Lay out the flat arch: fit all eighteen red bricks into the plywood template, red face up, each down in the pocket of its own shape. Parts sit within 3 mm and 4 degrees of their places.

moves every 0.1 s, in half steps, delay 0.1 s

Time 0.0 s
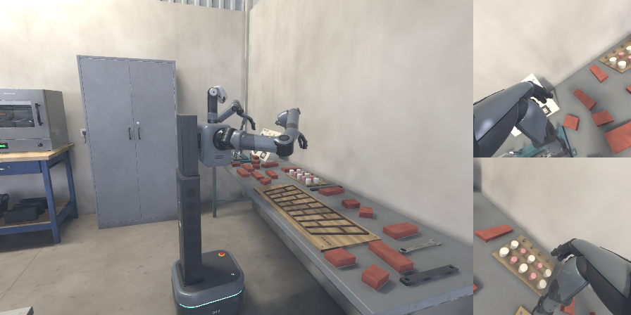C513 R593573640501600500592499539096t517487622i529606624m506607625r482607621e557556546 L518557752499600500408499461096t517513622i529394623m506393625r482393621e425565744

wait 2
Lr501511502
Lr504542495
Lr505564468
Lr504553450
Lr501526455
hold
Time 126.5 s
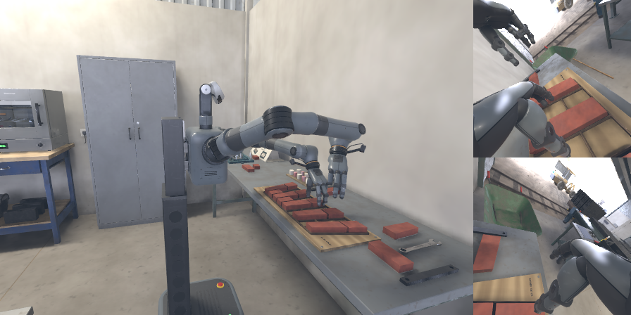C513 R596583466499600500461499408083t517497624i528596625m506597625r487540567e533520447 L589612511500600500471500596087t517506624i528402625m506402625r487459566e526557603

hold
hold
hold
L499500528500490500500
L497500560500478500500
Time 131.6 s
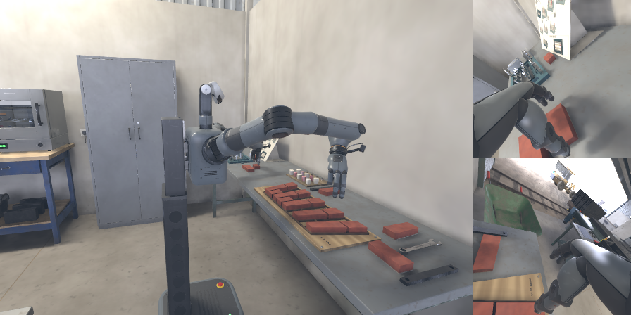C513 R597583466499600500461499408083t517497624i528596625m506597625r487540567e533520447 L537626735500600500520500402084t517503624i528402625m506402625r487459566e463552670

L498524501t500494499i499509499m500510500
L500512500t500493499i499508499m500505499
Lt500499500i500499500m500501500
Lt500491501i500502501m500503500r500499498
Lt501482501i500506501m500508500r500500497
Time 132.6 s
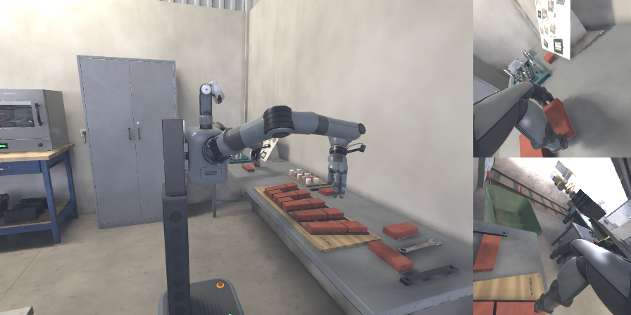C513 R597583467499600499461499408083t517497624i528596625m506597625r487540567e533520447 L537623734500600500519500402069t517496624i527410625m506410625r487460562e462549670

L533452417500518500500
R499500498 L544474398500522500500
R500500500 L547488389498522501500m500510499r500499498
L546496387498522501500
L547498385500524500500e518496498
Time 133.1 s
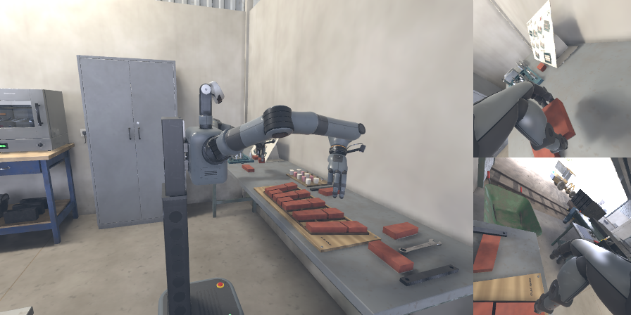C513 R596583466499600499461499408083t517497624i528596625m506597625r487540567e533520447 L547612711500600500503500400069t517496624i527411625m506411625r487460559e458544670

L547500385500524500500r500499499
L547498385498524501500
L545498383498522501500
L543498384500524500500
L539500385500524500500
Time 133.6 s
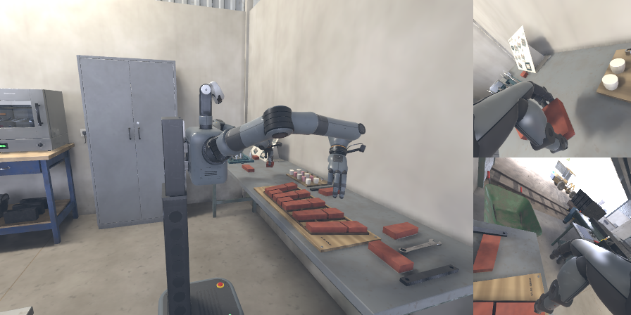C513 R596583466499600499461499408083t517497624i528596625m506597625r487540567e533520447 L559612679500600500481500402069t517496624i527411625m506411625r487458557e465546669

L539498385498524501500e547510490
L536498382498524501500e552508486
L531498382500524500500e552512484
L526500379500524500500e553516482
L524498380498524501500e556516479
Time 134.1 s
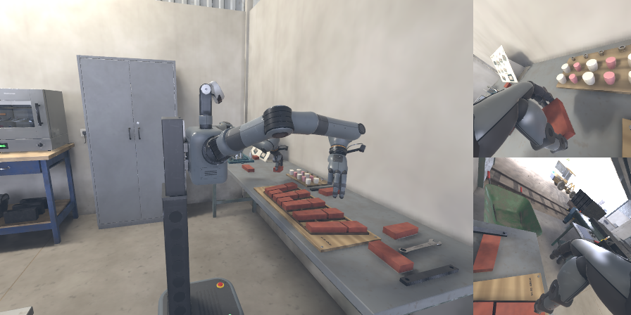C513 R596584466499600499461499408083t517497624i528596625m506597625r487540567e533520447 L570612648500600500459500409069t517496624i527411625m506411625r487458557e478550666

L523498380498522501500e563514474
L517500378500524500500e563510468
L513500377500524500500
L511498378499524498500
L507498377497524499500
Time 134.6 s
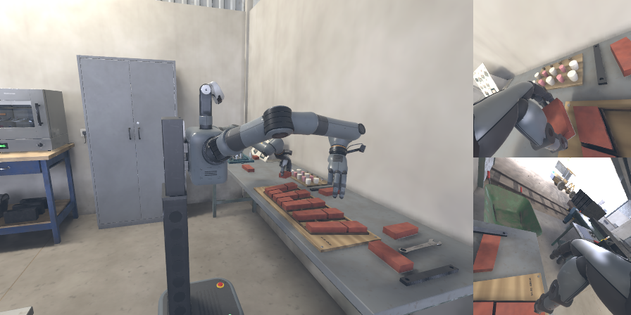C513 R597584466499600499461499408083t517497624i528596625m506597625r487540567e533520447 L575612614500600500440500420069t517496624i527411625m506411625r487458557e494553658

L503498379498524501500e557506451
L501498379500524500500t502479499r500499499e560504441
L498498378500524500500e555510439
L494498377498524501500e552506436
L492498378499522498500e547504433
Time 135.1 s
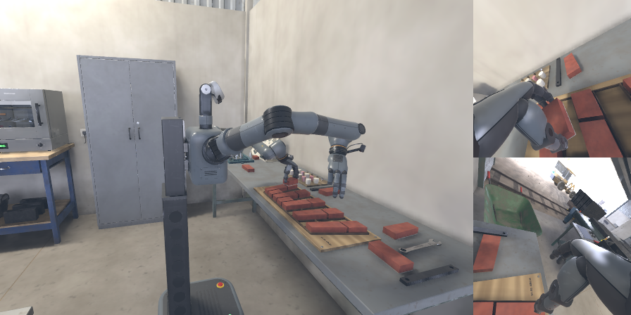C513 R597583466499600499461499408083t517497624i528596625m506597625r487540567e533520447 L576612581500600500423500436069t517496624i527411625m506410625r486457557e510557643

L492498376499522498500e546504425
L492498378498524501500e542502420
L492500378498524501500e535506418
L493498380499522498500e530502416
L490504385499522498500e525502413
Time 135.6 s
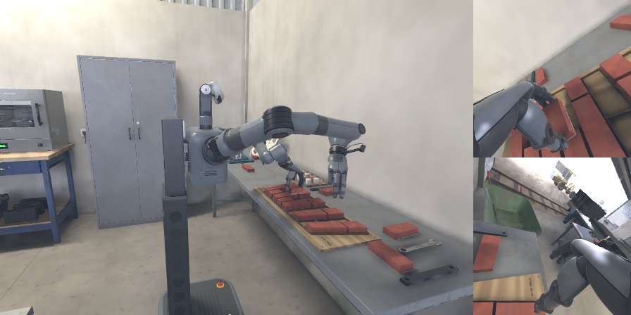C513 R597583466499600499461499408083t517497624i528596625m506597625r487540567e533520447 L574612547500600500411500453069t517496624i527410625m506410625r486457556e522558623

L491508393500522500500e518502418
L493516412498518501500e511506433
L496528438497512499500
L498526465497506499500
hold
